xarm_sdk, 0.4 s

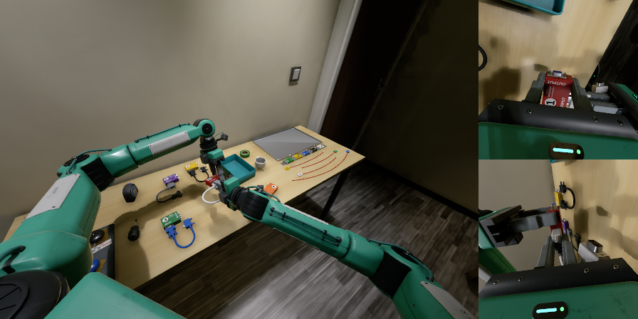R 545 265 127, 46 82 -33, -17 -28 -95, 14. L 600 291 118, -18 -30 -94, -46 -82 34, 44. Camera 138 32 599, 75 27 -60, 34 -94 0
right.set_servo_cartesian([544.9, 265.1, 127.4, -109.1, 0.9, -29.6])
right.set_gripper_position(107)
left.set_servo_cartesian([600.3, 290.7, 118.2, 159.9, 0.3, -29.7])
left.set_gripper_position(341)

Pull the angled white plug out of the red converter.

right.set_servo_cartesian([536.5, 250.7, 133.0, -109.0, 0.8, -29.7])
right.set_gripper_position(0)
left.set_servo_cartesian([600.7, 291.8, 118.3, 160.0, 0.4, -29.7])
left.set_gripper_position(237)
